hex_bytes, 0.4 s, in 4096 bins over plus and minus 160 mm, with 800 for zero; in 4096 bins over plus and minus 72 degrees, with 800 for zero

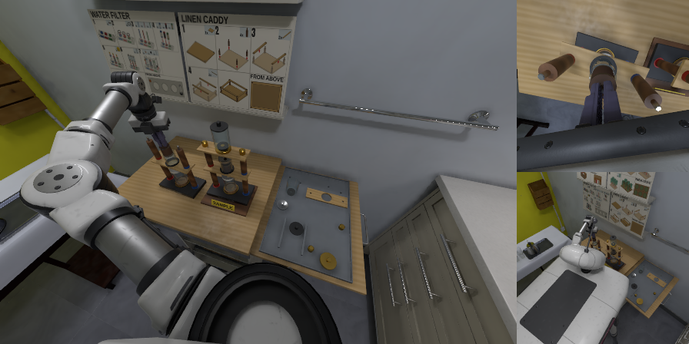R -373 412 539, -1 100 8, 99 0 13, 5. Base. Head 4 47. Camera 672, 0 73 68, 100 0 0

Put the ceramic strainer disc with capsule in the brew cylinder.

7E27FF98F800800800F3C800800800800800
